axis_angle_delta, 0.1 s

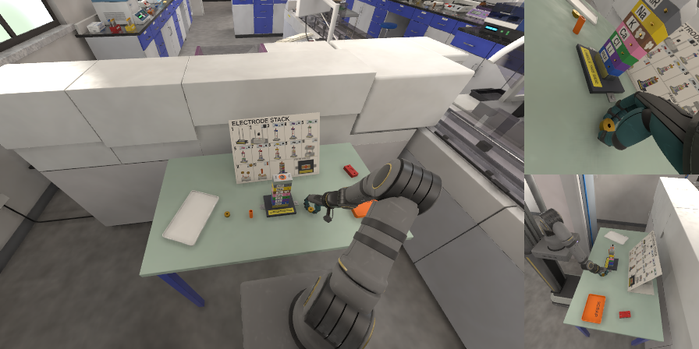R 453 -128 13, 1 -1 -100, 83 56 0, 17, tips 13 25 104, 20 55 106, 5 55 105. Base. Head -8 48. Camera 18 147 763, 66 -9 -74, -14 -99 0

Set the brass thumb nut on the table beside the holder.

position: 0.0 0.0 0.0; gripper: 1.6; thumb: 0.0 -0.1 0.0; index: 0.0 0.1 0.0; middle: 0.0 0.1 0.0
base: 0.0 0.0 0.0
